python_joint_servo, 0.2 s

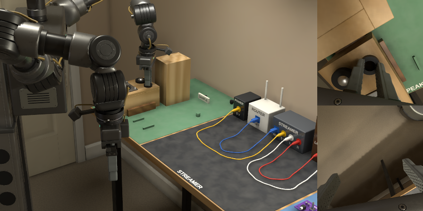R joints 19 129 -28 112 -70 32 102, 257 -628 1071, 0 0 -100, 0 100 0, 110. L joints 113 32 -119 124 -66 6 -20, 443 226 912, 1 0 -100, -31 -95 0, 21. Torso joints 686. Camera 227 -1757 1782, 12 89 -44, 99 -13 0
right.servo_j([0.323, 2.254, -0.494, 1.951, -1.226, 0.558, 1.772])
right.gripper.move(0.110)
left.servo_j([1.968, 0.557, -2.081, 2.161, -1.146, 0.111, -0.342])
left.gripper.move(0.021)
torso.move(0.686)

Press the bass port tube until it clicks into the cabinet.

right.servo_j([0.307, 2.257, -0.477, 1.945, -1.229, 0.565, 1.775])
left.servo_j([1.934, 0.552, -2.102, 2.145, -1.127, 0.082, -0.357])
torso.move(0.684)
